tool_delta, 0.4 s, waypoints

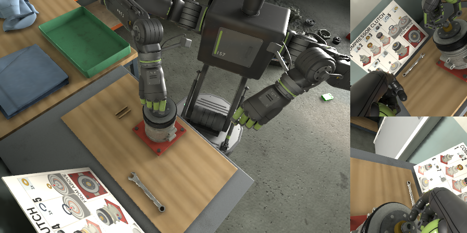R -11 598 391, 1 100 1, 15 0 -99, 10, tips 18 29 106, 18 65 108, 6 44 74, -10 40 66, -21 39 59. L 241 554 321, -1 100 0, 88 1 48, 21, tips 16 -22 106, 17 -72 108, 6 -44 74, -10 -40 66, -21 -39 59. Camera 799, 6 86 50, 100 -7 0

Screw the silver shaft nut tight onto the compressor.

R498502501500500406499t500500500i499499500m500500500r500500500l501500500 L500500500499499499501t500501500i500500500m500500499r500500500l500500499
